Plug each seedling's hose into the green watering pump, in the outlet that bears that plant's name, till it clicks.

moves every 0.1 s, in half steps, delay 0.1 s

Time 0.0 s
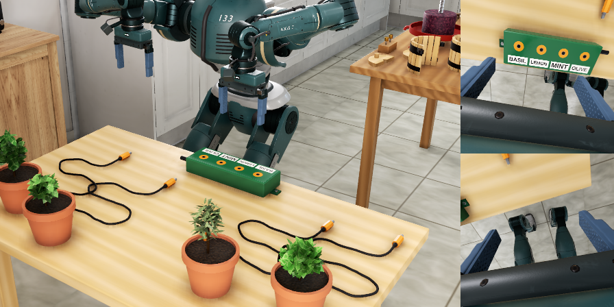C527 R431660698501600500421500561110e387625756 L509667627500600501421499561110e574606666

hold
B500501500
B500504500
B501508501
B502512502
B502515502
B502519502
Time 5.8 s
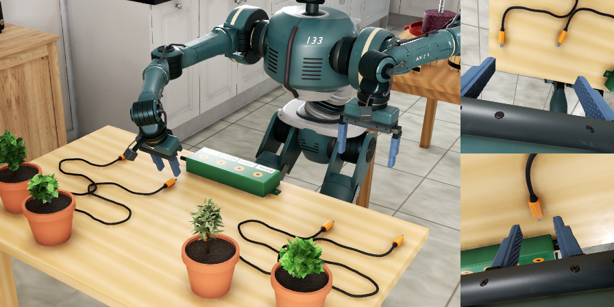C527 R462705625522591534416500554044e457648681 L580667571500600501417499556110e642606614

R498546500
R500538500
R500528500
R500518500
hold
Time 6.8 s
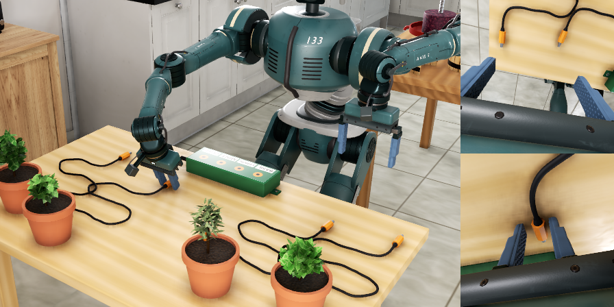C527 R462715625522591534415501553029e459653680 L580667571499600501417499555110e642606614

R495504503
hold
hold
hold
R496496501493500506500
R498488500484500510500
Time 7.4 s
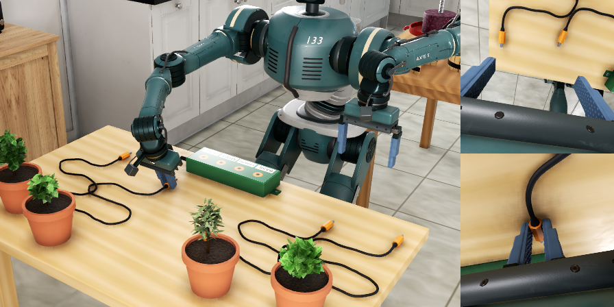C527 R462715625522592534415501553016e459653680 L580667571499600501417499556110e642606614

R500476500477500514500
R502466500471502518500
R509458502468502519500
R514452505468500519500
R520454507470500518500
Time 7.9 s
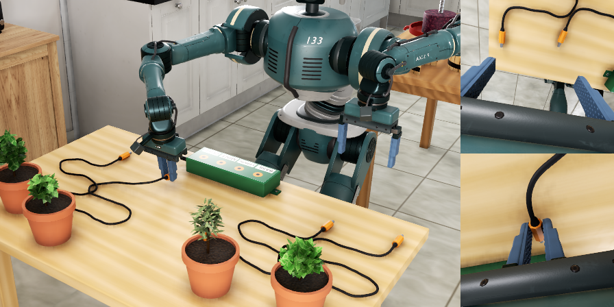C527 R462708625507599512416499554018e447647692 L580667571500600501417499556110e642606614

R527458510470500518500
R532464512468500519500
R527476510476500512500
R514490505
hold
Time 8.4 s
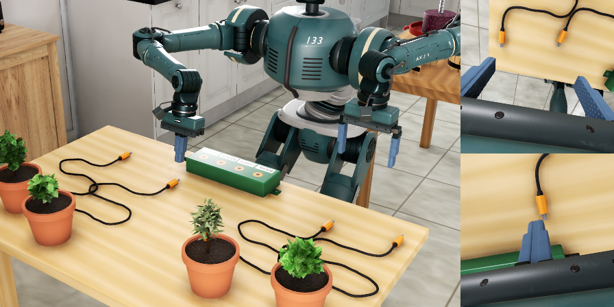C527 R469698628490598484416500554000e440641703 L580667571499600501417499556110e642606614

hold
R497500497507502496540
R492502494515502492540
R485506491519504487540
R483508490523504484535
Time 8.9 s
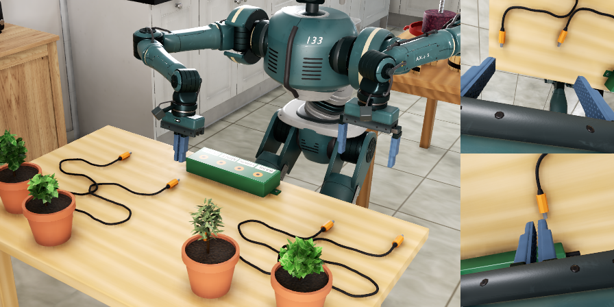C527 R468698627493599489417500555009e441641701 L580667571500600501417499556110e642606614

R483514490527504483500
R483520490527504483500
R485524491525506483500
R493524496525506483500
R498522499525504483500
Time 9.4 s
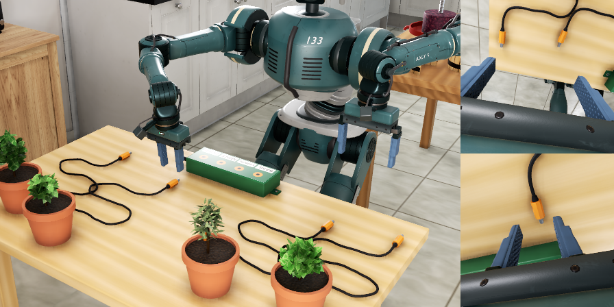C527 R464702624510599512419501559044e447644692 L580667571500600501417499556110e642606614

R498516500525504483500
R498512500521504486500
R500508500514502490500
R500504500507502496500
hold
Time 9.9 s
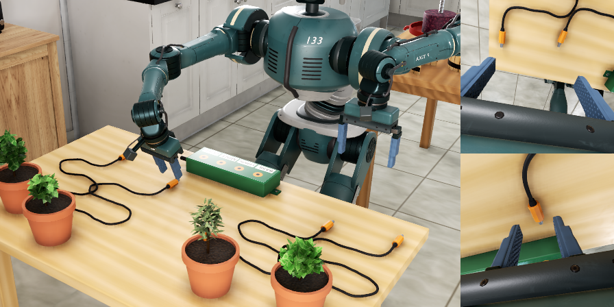C527 R464706624524592531421500561044e456649682 L580667571500600501417499556110e642606614

R500500500500500500500
hold
R500502500
R500516500500494500500
R500530502500490500500
R500536502500490500500
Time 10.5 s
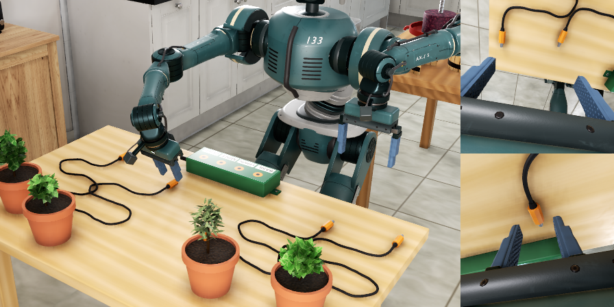C527 R464709624524591533420500559044e457650681 L580667571500600501417499556110e642606614

R498534500500490500500
R500526500
R502518500
hold
R500504500
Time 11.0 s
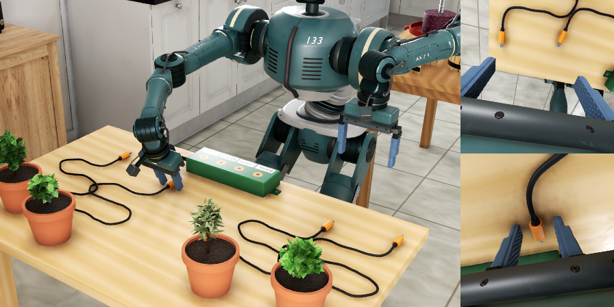C527 R464715625523591534416500555044e459653680 L580667571500600501417499556110e642606614

hold
R500504500500498500460
R500504500500500500460
R498504500500500502460
R495504503
hold
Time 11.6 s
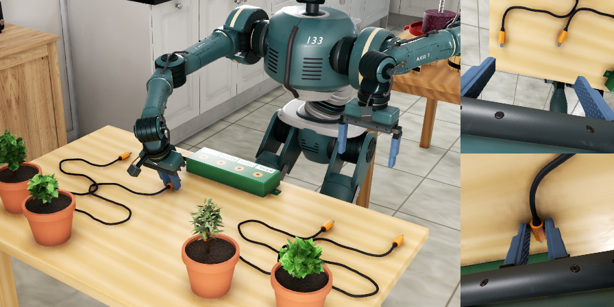C527 R464715624523591534416501554018e459653679 L580667571499600501417499555110e642606614

hold
hold
hold
R497498503493500506500
R497490503485502512500
R498476500477502514500
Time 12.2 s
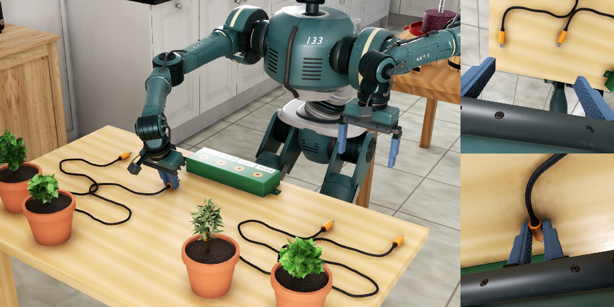C527 R464715624519593530416500554016e458653681 L580667571500600501417499556110e642606614

R504464499471500518500
R509458502468500519500
R512454505468500519500
R518454508470500518500
R525458510470500518500
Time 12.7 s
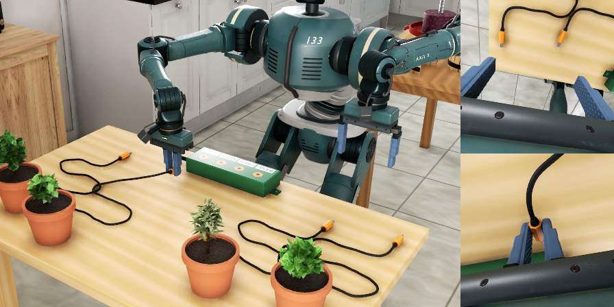C527 R465705625502600503417500555016e445646695 L580667571500600501417499556110e642606614

R530462511470500518500
R533466514470500518500
R537472515470500520500
R539474517470500520500
R542478518470500518500
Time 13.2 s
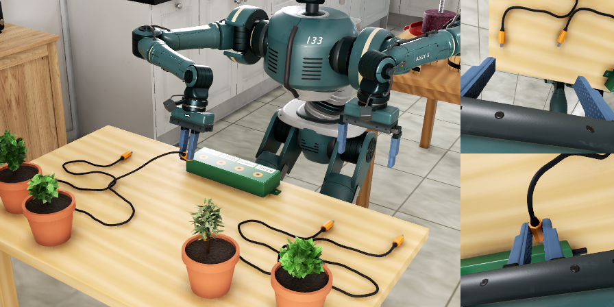C527 R474695629483595474417500556016e440640704 L580667571500600501417499556110e642606614

R540480521470500518500
R542482520470500520500e502490493
R544484518470500520500
R544484518470500520500
R542486520470500520500
